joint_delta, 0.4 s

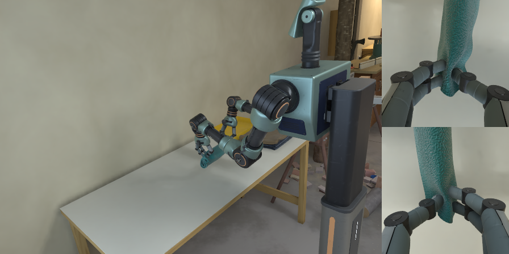R joints 36 -6 70 10 -99 -4, 615 -124 182, 10 26 -96, 98 14 14, 6, tips 0 -10 144, 12 11 147, -12 15 145. L joints 25 -12 86 6 -98 16, 582 97 182, 20 -29 -94, -97 -22 -14, 5, tips 0 15 144, 12 -6 147, -12 -8 145. Torso joints 840. Base. Camera -454 1049 876, 72 -60 -35, -67 -74 -10

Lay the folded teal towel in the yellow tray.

R501501498502501498494t500529482i500474486m500480491 L501499498499501501495t500472484i500526486m500521489 B532460495
